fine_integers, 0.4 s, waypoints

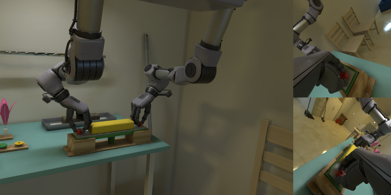R 417 -145 90, 4 8 -100, -20 98 7, 16, tips 14 31 124, 22 63 125, 5 62 125, -11 40 59, -27 38 54. L 417 139 90, 3 -9 -100, 45 89 -7, 16, tips 14 -31 124, 22 -63 125, 5 -62 125, -11 -40 59, -27 -38 54. Base. Camera -503 423 431, 82 -53 -20, -53 -85 7
41719,-14502,9014,-3074,30779,1149,1625,1425,3144,12384,2189,6312,12528,500,6226,12537,-1145,4004,5893,-2713,3751,5421,41712,13884,9000,7131,30093,-1304,1642,1418,-3126,12360,2187,-6288,12521,500,-6248,12484,-1144,-3993,5898,-2728,-3821,5374,0,0,0

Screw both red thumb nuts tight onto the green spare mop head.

41589,-14312,8881,10584,28770,689,138,1877,5912,11292,2089,4612,11928,500,4726,11837,-1143,4101,5697,-2719,3877,5154,41767,13789,8992,19654,24505,-1311,161,1921,-6312,10960,2086,-4482,11820,500,-4617,11689,-1142,-4090,5703,-2728,-3921,5174,3,2,0
